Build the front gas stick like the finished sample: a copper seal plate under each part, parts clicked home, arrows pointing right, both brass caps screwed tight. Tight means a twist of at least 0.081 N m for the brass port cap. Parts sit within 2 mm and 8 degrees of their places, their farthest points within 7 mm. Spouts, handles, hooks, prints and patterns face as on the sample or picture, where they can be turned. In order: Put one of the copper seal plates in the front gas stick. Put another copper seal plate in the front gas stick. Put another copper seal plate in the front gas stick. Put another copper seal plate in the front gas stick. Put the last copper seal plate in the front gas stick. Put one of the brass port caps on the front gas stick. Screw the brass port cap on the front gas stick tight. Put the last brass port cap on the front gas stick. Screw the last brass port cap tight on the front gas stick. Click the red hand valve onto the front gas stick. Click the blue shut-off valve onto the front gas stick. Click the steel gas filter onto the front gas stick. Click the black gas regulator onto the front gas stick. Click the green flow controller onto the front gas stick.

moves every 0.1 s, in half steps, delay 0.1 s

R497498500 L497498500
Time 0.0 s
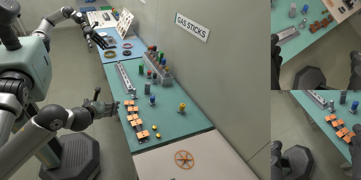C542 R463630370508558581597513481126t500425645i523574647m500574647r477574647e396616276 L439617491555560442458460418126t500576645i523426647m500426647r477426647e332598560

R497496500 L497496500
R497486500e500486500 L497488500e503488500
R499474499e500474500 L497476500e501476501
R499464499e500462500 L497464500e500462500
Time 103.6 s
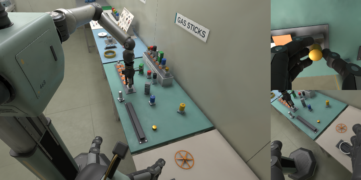C542 R497584287527558577590513458126t500425645i523574647m500574647r477574647e409570213 L491682469500600500512500401022t500520645i523487646m500480647r477487645e441564499

L496500501500514500500
L496500501500528500500
L496500501500532500500
L497498503501530499500i500499500
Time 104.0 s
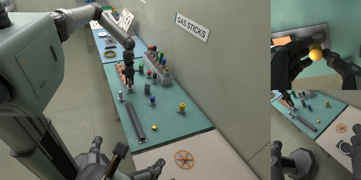C542 R497584287527558577590513458126t500425645i523574647m500574647r477574647e409570213 L491683469500600500502500400022t500520645i523487646m500481647r477487645e441564499

L499498501501520499500
hold
hold
L501500501t500494498m500505498
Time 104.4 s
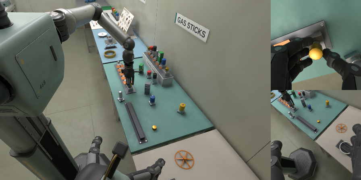C542 R497584287527558577590513458126t500425645i523574647m500574647r477574647e409570213 L491683470500600501487501401022t500520645i523487646m500481647r477487645e440564499

Lt500498499m500502499
Lt500501500m500499500
Li500499500r500499500
Lt500501500m500499500r500498500
L499496501i500498500m500499500r500498500
L497486500t500503500i500496500m500497500r500496500
L497472500t500506500i500491501m500494500r500491501
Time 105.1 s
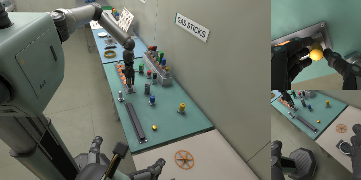C542 R497584287527558577590513458126t500425645i523574647m500574647r477574647e409570213 L491683470500600501488501401026t500523646i523486646m500479647r477486646e440564499

L497460500t500509499i500488501m500492500r500488501
L497454500t500506500m500495500
L499460499t500503499r500494500
L499472499i500497500r500497500
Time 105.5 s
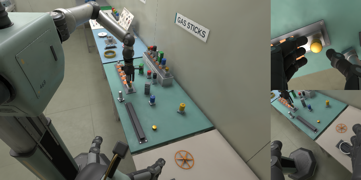C542 R497584287527558577590513458126t500425645i523574647m500574647r477574647e409570213 L491675470500600501488501401040t500530645i523475647m500472647r477475646e437563501

L497486500
L497496500m500500499
hold
hold
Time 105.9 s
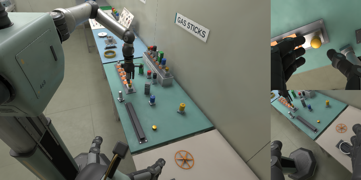C542 R497584287527558577590513458126t500425645i523574647m500574647r477574647e409570213 L491671470500600501488501401040t500530645i523472647m500472646r477473646e435562501

Lt500502501i500496501m500498501r500496501
Lt500513504i500483502m500487503r500481503
Lt500525505i500457500m500470504r500454499
Lt500536501i500436485m500461500r500443490
Lt500533498i500446481m500467497r500452485
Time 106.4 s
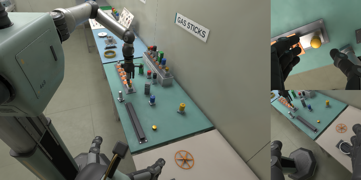C542 R497584287527558577590513458126t500425645i523574647m500574647r477574647e409570213 L491671470500600501488501401064t500541648i523453650m500459650r477452650e435562501

Lt500522496r500473487
Lt500513496i500487491r500487491
Li500494495m500498499r500490492
hold
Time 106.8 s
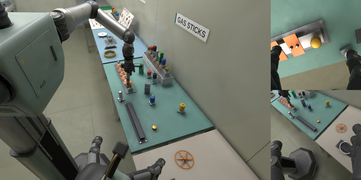C542 R497584287527558577590513458126t500425645i523574647m500574647r477574647e409570213 L491671470500600501488501401126t500571647i523400631m500426647r477405635e435562501

L501492496500494500500t500499499i500499499m500503499
L506484486499486501500t500494500m500507500
L511482469499470501500t500491500m500509500
L520488449500448500500t500489500m500510500
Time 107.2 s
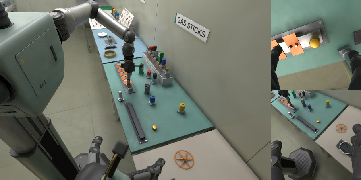C542 R497584287527558577590513458126t500425645i523574647m500574647r477574647e409570213 L492670469500600500493500400124t500571645i523397629m500430647r477398629e436562501

L529492432500432500500t500491499m500510499e562494481
L534494424500422500500t500492499m500510499
L537494421500416500500t500494500m500510500
L534496418499414501500t500494500m500510500
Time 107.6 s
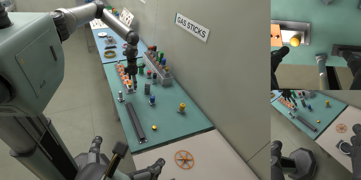C542 R497584287527558577590513458126t500425645i523574647m500574647r477574647e409570213 L498668456500600500538500407099t500560645i523397629m500443647r477398629e448561497

L534496421499416501500t500493500m500511500
L534496421499416501500t500492500m500512500
L536494420500414500500t500492500m500512500e571508449
L534494421500416500500t500492500m500512500e567504448
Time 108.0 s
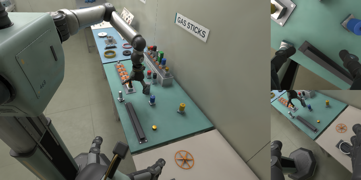C542 R497584287527558577590513458126t500425645i523574647m500574647r477574647e409570213 L506667438500600500586500448079t500553645i523397629m500456647r477398629e463563488

L536494420500414500500t500492500m500510500
L534496421500416503500t500491500m500505500
L536498420499414501500t500491500m500504500
L533502422500414500500t500491500m500502500
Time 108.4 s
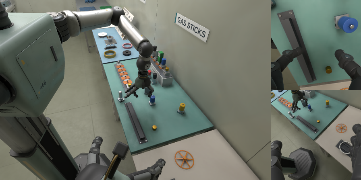C542 R497584287527558577590513458126t500425645i523574647m500574647r477574647e409571213 L515667418500600500599500516058t500543645i523397629m500468647r477398629e480566473

L534510424500416500500t500490500
L536520422500416500500t500496499i500501501m500507498r500501500
L534534424500416500500t500487497i500505504m500521494r500504503e541532422
L534544427500420500500t500498500i500499500m500499501r500499499
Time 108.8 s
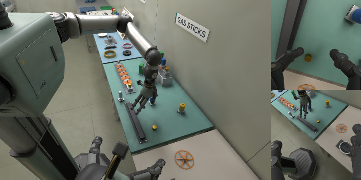C542 R497584287527558577590513458126t500425645i523574647m500574647r477574647e409571213 L522669403500600500575500566046t500535645i523398629m500471646r477398630e487571462

L531550432500426500500t500498500m500493502
L526552441500434500500
L520544455500448500500i500499499
L513532468499462499500
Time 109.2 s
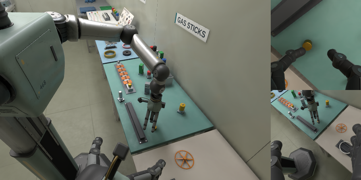C542 R497584286527558577590513458126t500425645i523574647m500574647r477574647e409571213 L529680388499600501529500596041t500531644i523398629m500472647r477398629e493580445

L507518482500478497500
hold
L500500503
hold
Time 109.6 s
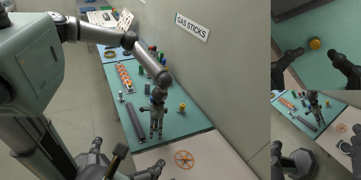C542 R497584287527558577590513458126t500425645i523574647m500574647r477574647e409571213 L531685383500600501511499599043t500531644i523398629m500471647r477397629e494584439

hold
hold
hold
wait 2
L496516501494500500500
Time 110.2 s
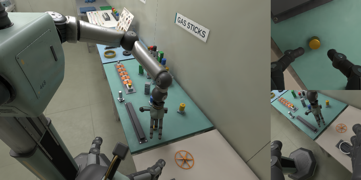C542 R497584287527558577590513458126t500425645i523574647m500574647r477574647e409571213 L531685383500600501511499599043t500531644i523398629m500471647r477397629e494584439

L496536499490500501500
L496544501493500501500
L499538501
L496524501
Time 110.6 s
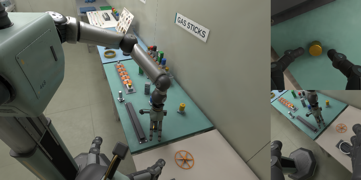C542 R497584287527558577590513458126t500425645i523574647m500574647r477574647e409571213 L531692382499600496511504599043t500531644i523398629m500471647r477397629e493587440

hold
L499498501499500499500
hold
L497498503t500499500m500502500
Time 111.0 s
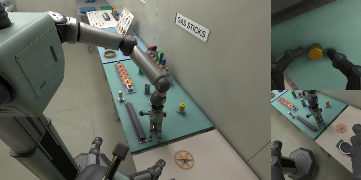C542 R497584286527558577590513458126t500425645i523574647m500574647r477574647e409571213 L531694382500600496511504599043t500531644i523398629m500471647r477397629e492589439

Lt500495500m500505500
Lt500492500m500508500
Lt500490500m500510500
Lt500498501m500501500
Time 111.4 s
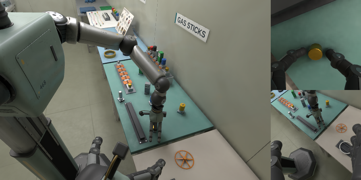C542 R497584287527558577590513458126t500425645i523574647m500574647r477574647e409571213 L531694382500600496511504599032t500526645i523398629m500476647r477397629e492589440

Lt500494499i500502502m500510497r500502502
Lt500486495i500504504m500522491r500506505
Lt500478491i500506505m500532485r500506505
L499496501t500478491i500506505m500531485r500506505
